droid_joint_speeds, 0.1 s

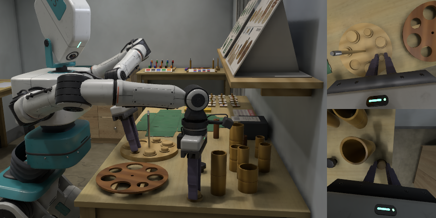R joints 114 42 -124 63 -66 84 25, 568 -376 23, 0 0 -100, -17 -98 0, 34. L joints 119 1 -99 108 -80 75 95, 352 -72 40, 26 -5 -97, -17 -98 0, 22. Torso joints 192. Base. Camera 579 -1249 458, -10 97 -23, 99 10 -2

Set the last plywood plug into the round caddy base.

[-0.01, -0.01, 0.00, -0.02, 0.00, 0.00, -0.01, 0.83, -0.02, -0.02, -0.04, 0.02, -0.06, -0.03, 0.04, 0.92, -0.001, 0.000, 0.000, 0.00]
